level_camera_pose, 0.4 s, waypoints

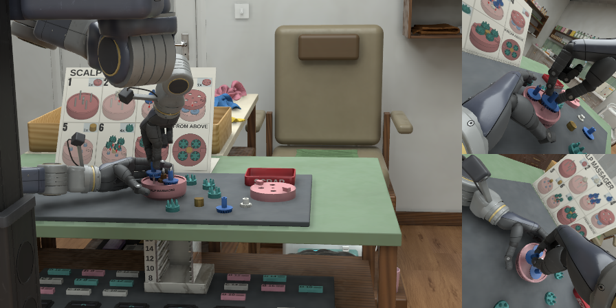R -179 389 1690, 0 100 0, -44 0 90, 0, tips 15 35 124, 16 56 126, 6 44 69, -9 40 61, -20 39 55. L -173 434 1706, 94 25 -23, -28 18 -94, 96, tips 15 21 118, 21 -115 119, 4 -115 120, -12 -116 116, -28 -111 97. Base. Camera 485, 0 22 98, 100 1 0
R455597672500600500456500590000t500500500i500500500m500500500r500500500l500500500 L457608677594525477472518406096t500500500i500500500m500500500r500500500l500500500 B500500500

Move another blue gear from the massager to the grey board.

R455592672500600500456500590000t501508497i502490497m500500497r500500497l500501497 Ll500499499
